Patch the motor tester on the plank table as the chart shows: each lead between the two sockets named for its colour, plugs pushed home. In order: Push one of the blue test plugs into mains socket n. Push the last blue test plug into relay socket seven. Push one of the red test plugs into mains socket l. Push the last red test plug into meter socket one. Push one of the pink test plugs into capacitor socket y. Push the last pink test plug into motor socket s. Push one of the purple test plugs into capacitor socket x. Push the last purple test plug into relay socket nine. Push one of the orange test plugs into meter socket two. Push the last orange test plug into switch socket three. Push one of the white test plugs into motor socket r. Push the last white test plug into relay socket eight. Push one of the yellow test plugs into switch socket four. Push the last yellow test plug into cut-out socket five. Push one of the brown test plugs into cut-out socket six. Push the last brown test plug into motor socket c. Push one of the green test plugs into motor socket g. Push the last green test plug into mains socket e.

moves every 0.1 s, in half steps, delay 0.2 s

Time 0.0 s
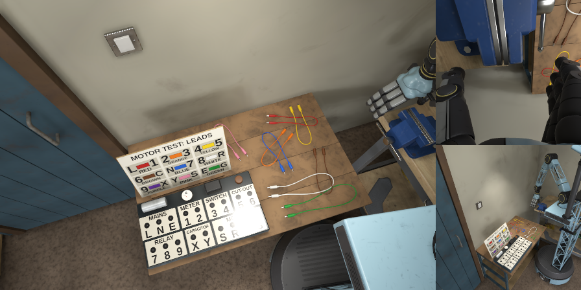C565 R658722391500600500401500486152t500408676i530590678m500590678r470590678e652546347

hold
Ri500503499r500503499
Ri500513494r500513494
Ri500520490r500520490
Ri500528482r500528482
Ri500522485r500522485
Ri500515489r500515489
Ri500508494r500508494
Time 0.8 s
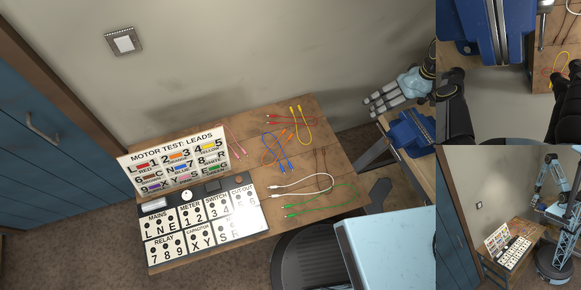C565 R658722391500600499401500486152t500407676i530613666m500590678r470613666e652546347

hold
hold
R489498502t500504500m500497500
R471498506t500507500m500493500
R442496512500498500500t500510500m500490500
R411494516500496500500t500511500m500489500
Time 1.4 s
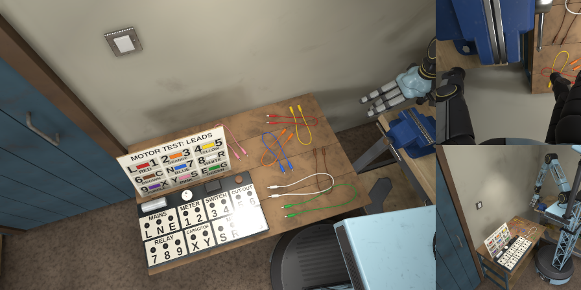C565 R656722392500600500401500486152t500409676i530624658m500588678r470624658e651546347

R391494509497494499500t500510499m500490499
R385498494495494499500t500508499m500490499
R385504476491494501500t500507499m500490499
R386510458489494502500t500506500m500489500
R387512451487494501500t500507500m500489500e421506505
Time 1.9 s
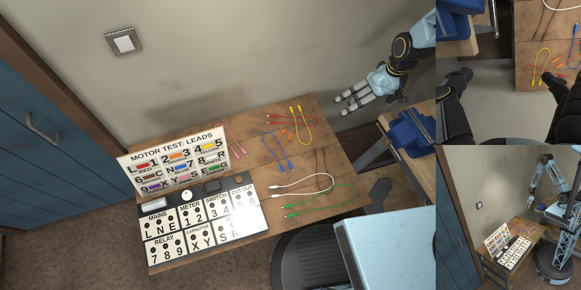C565 R630721393501600497402500482124t500424676i530623658m500571678r470623658e635545350

R385512448486492499500t500507500m500488500e420508503
R384512446486492499500t500508500m500488500e428512504
R387512447487494501500t500509500m500488500e433514505
R388512448487494501500t500509500m500488498e438518505
R386514449485494502500t500509500m500488492e438522505
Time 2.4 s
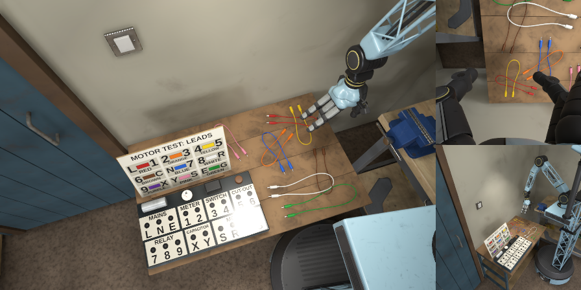C565 R598724379501599485403498476099t500433676i530623658m500555678r470623658e614547351

R392512453486494504500t500509500m500488487e444522503
R406510456488494503500t500509500m500489485e453520503
R430508465491496501500t500509500m500490490e467516503
R454504478494498501500t500510497m500490495e480510502
R478502490497498502500t500511492m500490498e492506502
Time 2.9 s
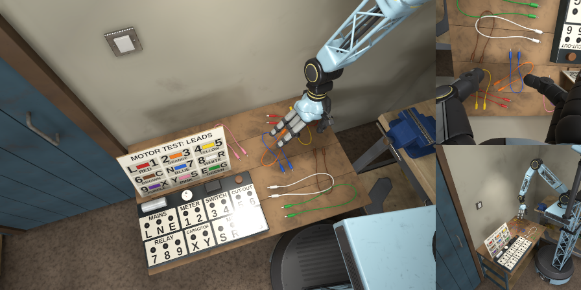C565 R570728366502596473405493471067t500445676i530623658m500535663r470623658e596552352

Rt500512487m500494499e502502503
R500500500t500511484m500494499
Rt500510488m500496500
Rt500509493
R500502500t500507498m500498500
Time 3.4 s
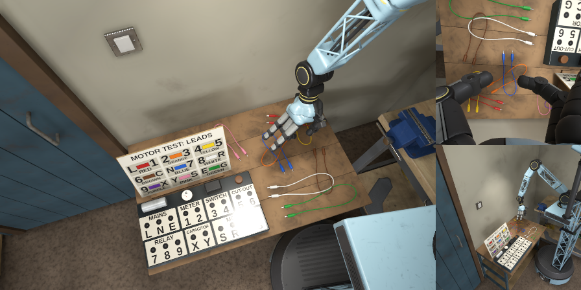C565 R566728364501596471405492470039t500463662i530623658m500524660r470623658e593554352

R500508500t500506501e500510500
R500520500t500505501e502520499
R500532500e501532497
R502540499t500502499i500500499m500497498r500500499e500540500
R502548499t500501500i500501499m500499500r500501499e498548504
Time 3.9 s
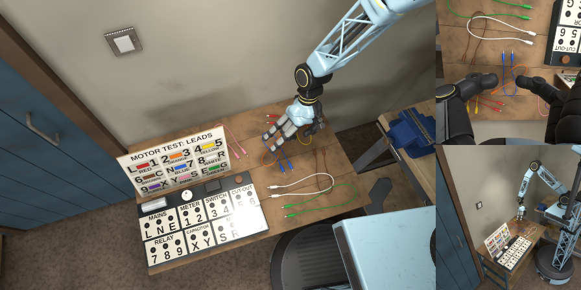C565 R566731364501596471405492470027t500472658i530623658m500522660r470623658e594556352

R500552500t500503500e497550507
R500546500t500502500i500503497m500498500r500503497e499546503
R500540500t500504498i500499501m500494497r500499501e500540500
R500536500t500502500i500504496m500501500r500504496e501538497
R500542500e500542500
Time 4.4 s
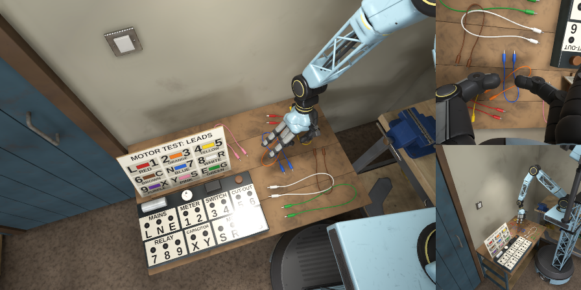C565 R566744364501596471405492470022t500475658i530621660m500520660r470621660e593569353

R500540500i500505496r500505496e500542500
R500540500i500505496r500505496e500540500
R500540500i500503497r500503497e500540500
R500538500e500540500
R500538500e500538500
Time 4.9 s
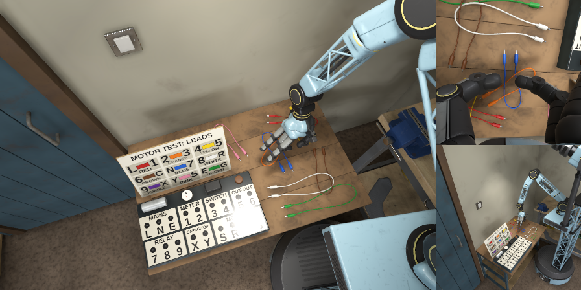C565 R566755364501596471405492470022t500476658i530625657m500521660r470625657e593580353

R500538500i500503497r500503497e500538500
R500538500e500538500
R500538500e500538500
R502536499e501536497
R500538500e501538497
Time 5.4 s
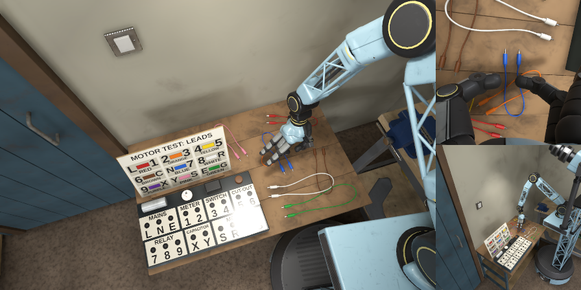C565 R566766364501596471405492470022t500476658i530622659m500521660r470622659e593591353

R500536500e501538497
R500528500e503532493
R500516500e503518493
hold
hold
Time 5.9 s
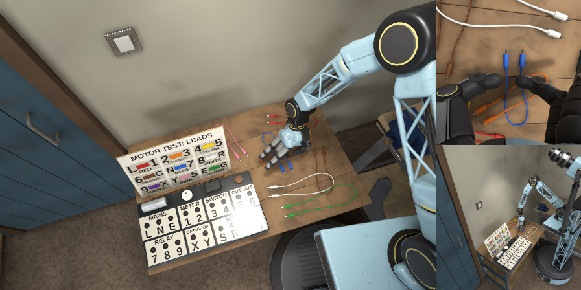C565 R566775364501596471405492470022t500476658i530622659m500521660r470622659e593601352

hold
hold
hold
R500512500
R501524502
R499544503500498500500
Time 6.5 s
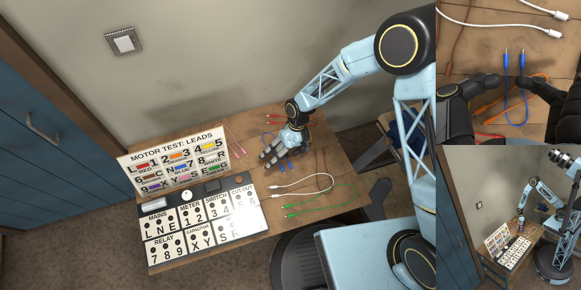C565 R566775364501596471405492470022t500476658i530622659m500521660r470622659e594601352

R498556504500496500500
R498558504
R499550503
R501538502
R500526500
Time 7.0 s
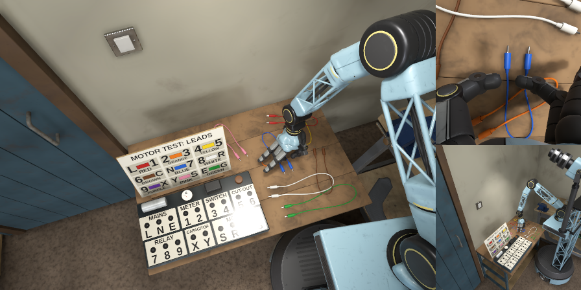C565 R565787365502596471406492468022t500476658i530622659m500521660r470622659e591611358

R500514500
hold
Rt500498503
Rt500498504
Ri500502498m500499500r500502498
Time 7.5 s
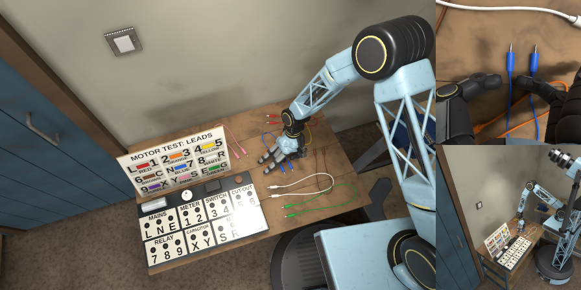C565 R566792365502596472405493468020t500478655i530622659m500521660r470623659e589615360

Rt500502503m500496501
hold
Rm500495500
Rt500502502m500495500
Rt500502502m500495500
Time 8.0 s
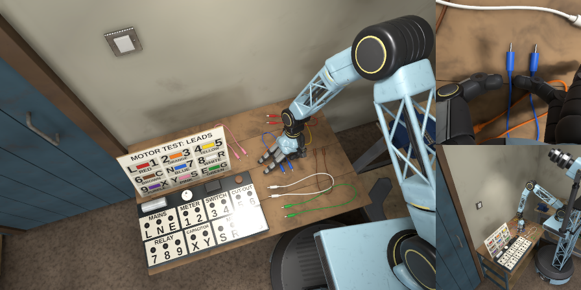C565 R566792366503596472405493468016t500479656i530622660m500518660r470622660e589615360

Rm500496500
Rt500502502m500496500
Rt500502502m500496500
Rm500496501
Rt500502503m500496501
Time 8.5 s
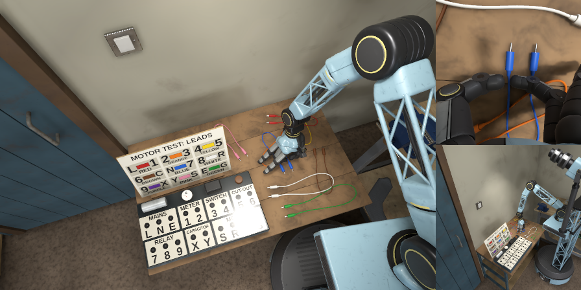C565 R566792366502596472405493468007t500482655i530621660m500512659r470622660e589615360

Rt500502503m500496501
Rt500503502m500496501
Rt500503502m500496501
Rt500503502m500495501
Rt500503502m500500501
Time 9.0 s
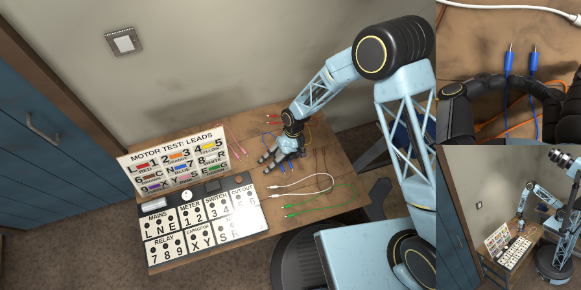C565 R565792366502596472405493468000t500485656i530621660m500507660r470622660e589615360

Rt500503499i500502498m500493496r500502498
Rt500508496i500498501m500485491r500498501
Rt500511494i500494505m500479486r500494505
Ri500493506r500492506
Ri500494504m500480487r500492506
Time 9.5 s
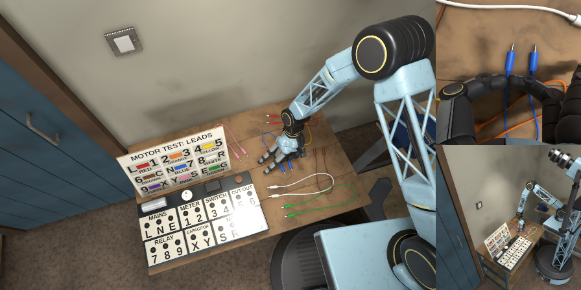C565 R565792366502596472406493468000t500487656i530618663m500507659r470620661e589615360

Ri500495503r500491507
Ri500496503
Ri500493504r500491506
Ri500493504
Ri500497502r500492506
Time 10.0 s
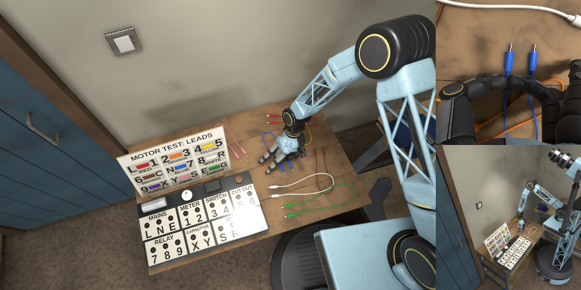C565 R565792366500596472406491468000t500487656i530610669m500506659r470616664e591615361

Ri500496502
R501508497i500496502
Ri500498501
R501504497i500497501
R501496497i500497501
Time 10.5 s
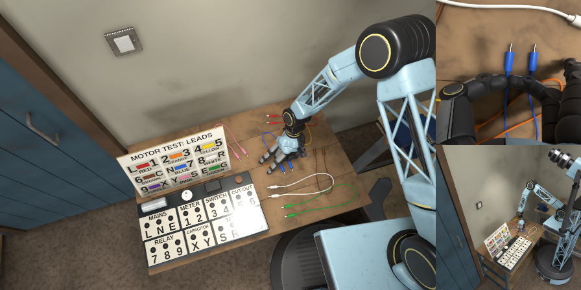C565 R565792366500596472406491468000t500487656i530601674m500506659r470615665e592615361

R502478496i500497501
R502458499t500511494i500496501m500480486
R500440500t500510495i500496502m500482488r500497502
R500432500t500507497i500495502m500487492r500498501
R502446499t500505498m500490494
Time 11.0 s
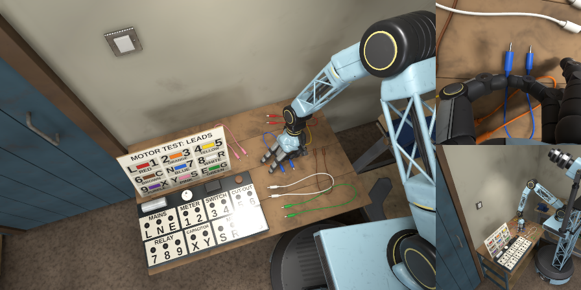C565 R565786365501596471406492468000t500487656i530596675m500506660r470609670e592611359

R500468500i500499500m500489493
R500488500m500490494r500503498
R500496500
hold
Ri500501500
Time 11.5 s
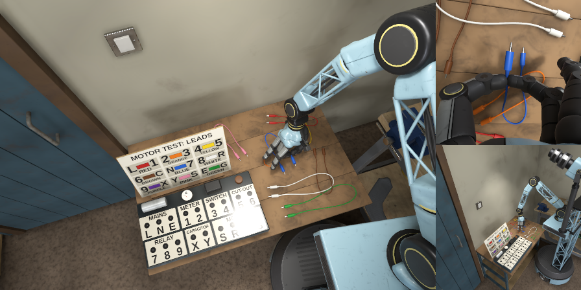C565 R565775365502596471406492468000t500486657i530593677m500506661r470603674e594602353

Rr500504497
R498490501t500504498m500491495
R497476502m500492496e495482484
R492450502t500503499m500493496
R488424503
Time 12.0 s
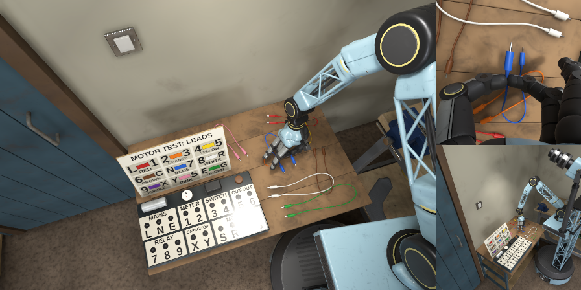C565 R565774366502596471406492468000t500486657i530595676m500506661r470602674e594601352

R485398507r500506496
R484380508i500501500r500507496
R481372507t500504498m500492495
R480370505t500505498m500491495
R481370507i500499500m500490494r500503498
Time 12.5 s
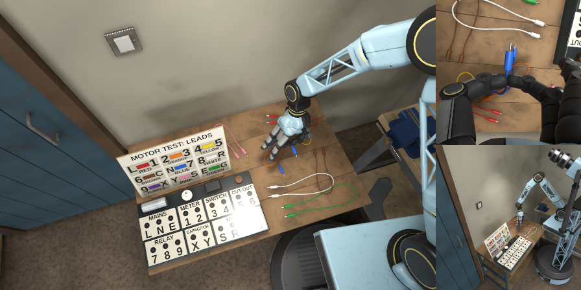C565 R561748367502596472406492468000t500486658i530595676m500506661r470603673e598586339

R481370507t500506497m500489493
R481372507e513456432
R481376507
R484390505
R489408504
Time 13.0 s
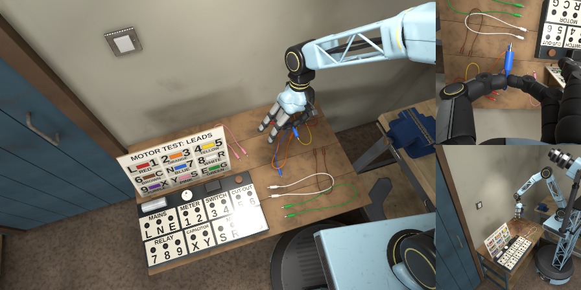C565 R556713369502596472406492468000t500486658i530594676m500506661r470605672e604570319

R493432504
R496450500
R498460501
R500464500
R500458500
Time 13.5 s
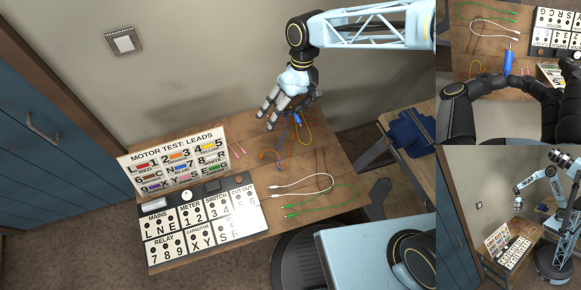C565 R553692370502596472406492468000t500486658i530594676m500506661r470605672e607564308

R500448500
R500440500
R500436500
R500432500
R502430499
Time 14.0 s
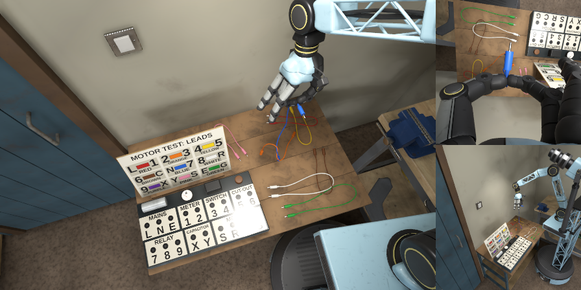C565 R554679370502596472406492468000t500486658i530594676m500506661r470605672e609562303

R500430500
R500430500
R500432500
R502436499
R502450499
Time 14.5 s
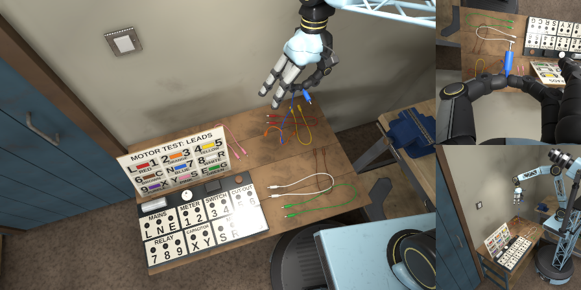C565 R553660370502596472406492468000t500486658i530594676m500506661r470605672e611559296

R500468500
R499484503
R501494502
hold
hold
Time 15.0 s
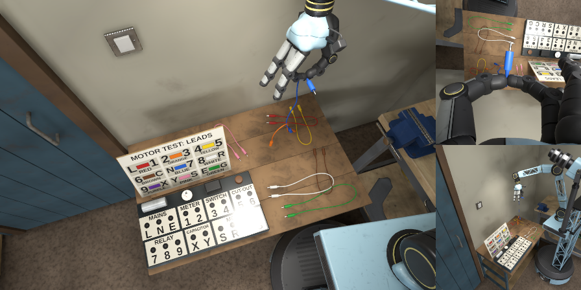C565 R553650370502596471406492468000t500486658i530594676m500506661r470605672e612558293

hold
hold
hold
hold
hold
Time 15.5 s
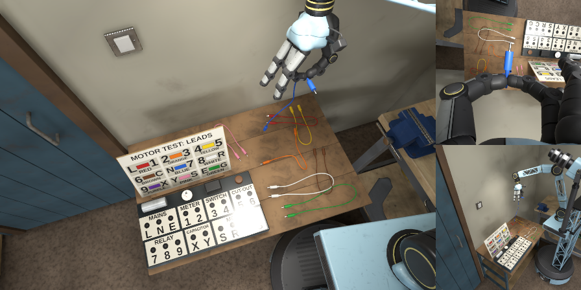C565 R554650370502596471405492468000t500486658i530594676m500506661r470605672e612558294

hold
hold
hold
hold
hold
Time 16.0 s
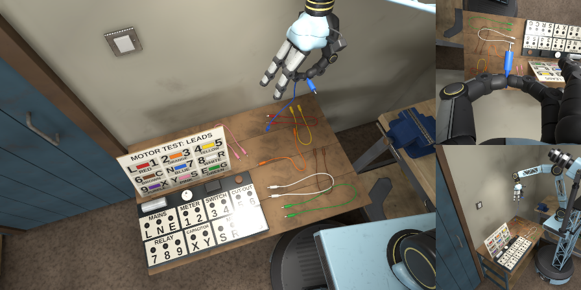C565 R554650370502596471405492468000t500486658i530594676m500506661r470605672e612558294

hold
hold
hold
hold
hold
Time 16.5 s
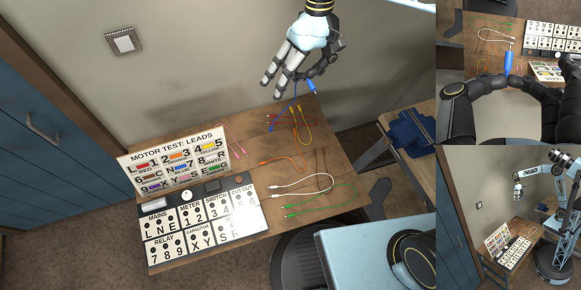C565 R554650370502596471405492468000t500486658i530594676m500506661r470605672e612558294

hold
hold
hold
hold
hold
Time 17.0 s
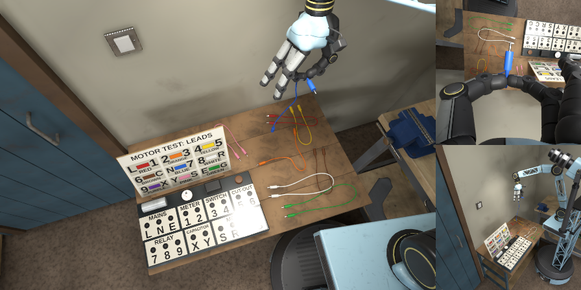C565 R554650370502596471405492468000t500486658i530594676m500506661r470605672e612558294

hold
hold
hold
hold
hold
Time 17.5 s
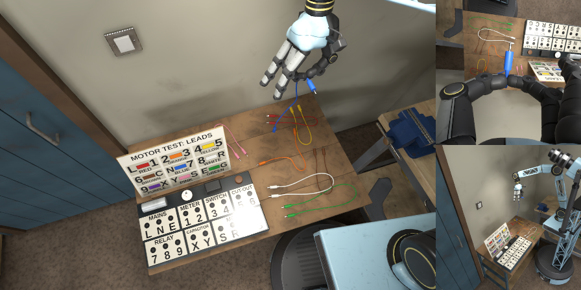C565 R554650370502596471405492468000t500486658i530594676m500506661r470605672e612558294

hold
hold
hold
hold
hold
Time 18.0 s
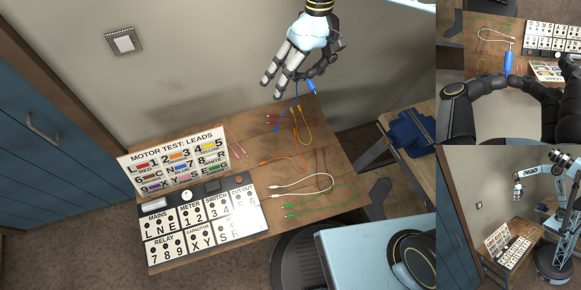C565 R554650370502596471405492468000t500486658i530594676m500506661r470605672e612558294

hold
hold
hold
hold
hold
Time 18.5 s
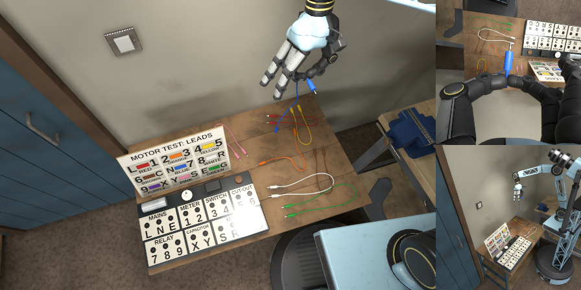C565 R554650370502596471405492468000t500486658i530594676m500506661r470605672e612558294

hold
hold
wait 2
R500498500502500499500
R499496498504500500500
hold
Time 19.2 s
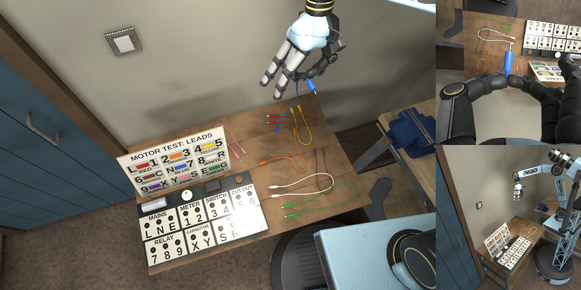C565 R554650370502596471405492468000t500486658i530594676m500506661r470605672e612558294

R499494494504500500500
R495496491505502501500
R489496481507502500500
R482498474507502500500
R474500464507502500500
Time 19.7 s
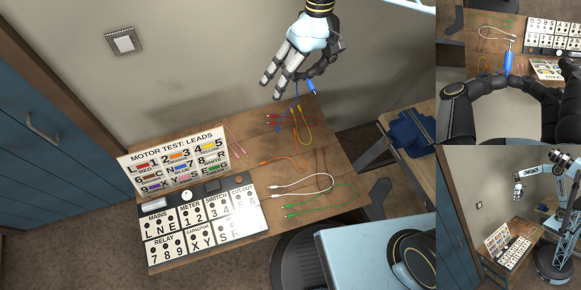C565 R553649369502597475405494468000t500486658i530594676m500506661r470605672e612557290

R468502454506504499500t500505497m500490494
R462504444504504500500t500503499m500493496
R453508437505504501500i500502499m500494496r500504497
R448510429507504500500i500504498
R442510418507504500500i500505498r500505496
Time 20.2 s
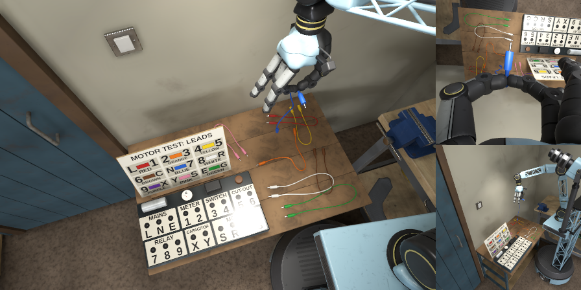C565 R545649358502598481404496471000t500486658i530594676m500506661r470605672e613555282

R435512406505504501500t500504498i500502499m500493495r500505497
R429514400505506501500i500499500m500492495r500504497
R426514395507506500500t500505497i500497501m500491494
R424516392507504500500t500506497m500490494
R423516390505504501500i500498501m500489493r500503498
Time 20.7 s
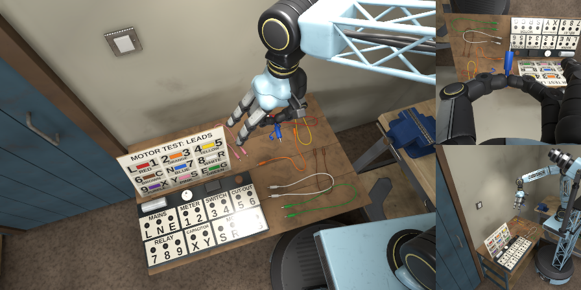C565 R528653336501599488403498475000t500486658i530598675m500506661r470606671e613553272

R422516393505506501500
R425518398505506501500
R431520404504504502500
R439522413504504502500
R444524422504504502500
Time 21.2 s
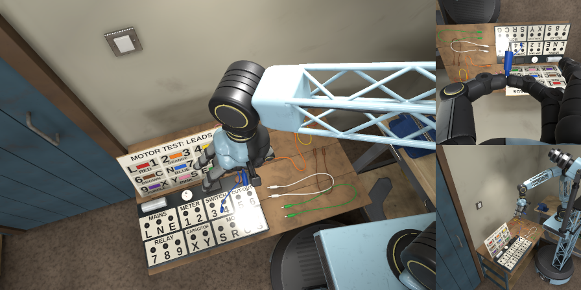C565 R506658307502600495402500480000t500486658i530595676m500506661r470604673e608554270

R452526431504504502500
R458528441
R466530451501502502500
R471534459501504502500t500505497m500490494
R478536471t500503498m500493496
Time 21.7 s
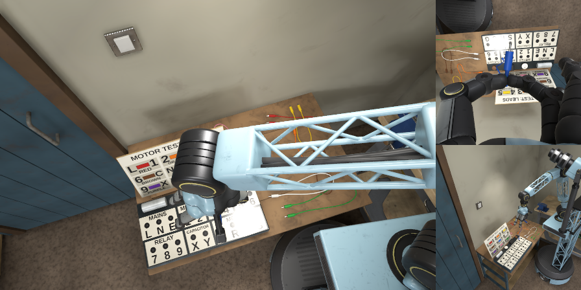C565 R491665286501600499401501483000t500486658i530595676m500506661r470604673e599556274

R485538479501502502500t500504498m500492495
R490540487t500503499i500502499m500494497r500505497
R490544495503500501500i500504498r500506496
R475548501505502501500i500505498m500494496r500506496
R455554503508502502500i500505498r500505496
